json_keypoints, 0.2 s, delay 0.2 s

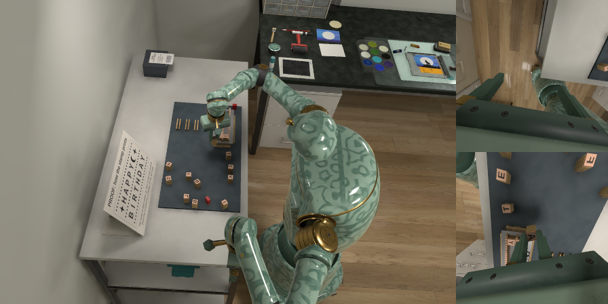R 480 -231 926, 1 1 -100, 90 44 2, 19. L 349 307 1011, 0 -1 -100, 0 -100 1, 110. Base. Camera 397 752 2165, 1 -59 -80, -99 -11 7
{"right": {"points": [479.0, -232.8, 1045.8, 463.1, -239.6, 925.5, 497.9, -222.6, 926.2]}, "left": {"points": [348.2, 307.9, 1131.0, 348.9, 242.0, 1011.5, 348.4, 372.0, 1010.5]}, "base": [0.0, 0.0, 0.000]}

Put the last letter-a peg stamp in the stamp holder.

{"right": {"points": [438.7, -306.1, 1038.6, 429.4, -306.1, 918.6, 449.3, -304.1, 918.7]}, "left": {"points": [348.2, 307.6, 1131.0, 349.0, 241.9, 1011.4, 348.5, 371.9, 1010.7]}, "base": [0.0, 0.2, 0.000]}
